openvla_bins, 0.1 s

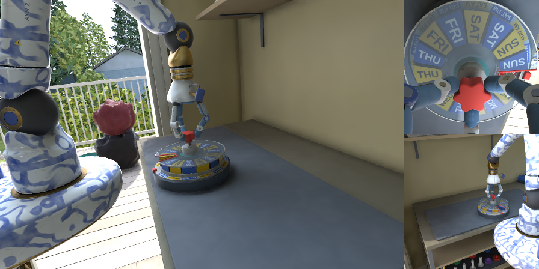R -39 -2 660, 8 96 29, -100 7 4, 32, tips 0 -24 145, 21 12 145, -21 12 146. Base. Camera 318, -10 -95 -29

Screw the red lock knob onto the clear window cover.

128 129 128 128 128 128 32 128 128 128 128 128 128 128 128 128 128 128 128
